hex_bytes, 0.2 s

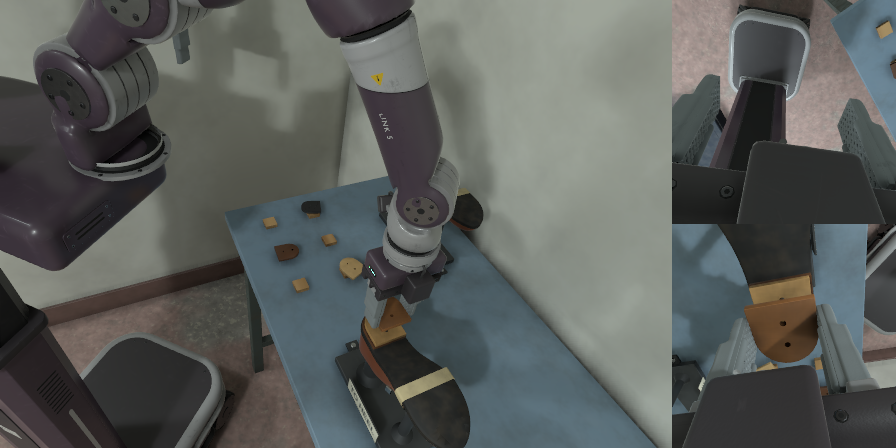R 126 517 370, 0 100 0, -91 0 -42, 49. L -304 358 824, 0 100 0, 93 0 -36, 94. Base. Camera 730, 6 69 72, 100 -9 0

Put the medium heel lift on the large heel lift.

7E67FC86F8008008009998057FE802800800800000800800800
